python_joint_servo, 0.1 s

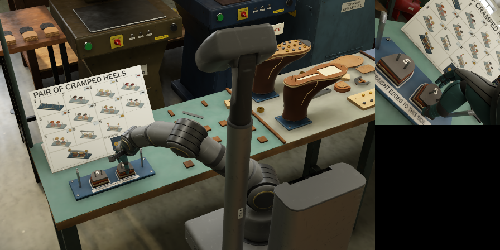R joints -70 45 -46 97 22 19 22, 520 260 46, 0 0 -100, 100 1 0, 58, tips 13 4 105, 18 75 105, 3 74 106. Torso joints 522. Base. Camera -726 586 1133, 74 -34 -59, -43 -90 -2
arm.servo_j([-1.215, 0.784, -0.795, 1.693, 0.383, 0.331, 0.392])
arm.gripper.move(0.058)
arm.move_thumb(0.013, 0.004, 0.105)
arm.move_index(0.018, 0.075, 0.105)
arm.move_middle(0.003, 0.074, 0.106)
torso.move(0.522)
base.move(0.000, 0.000, 0.000)

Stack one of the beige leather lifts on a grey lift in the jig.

arm.servo_j([-1.233, 0.740, -0.822, 1.696, 0.361, 0.367, 0.383])
arm.gripper.move(0.062)
arm.move_thumb(0.013, 0.002, 0.105)
arm.move_index(0.018, 0.076, 0.105)
arm.move_middle(0.004, 0.076, 0.106)
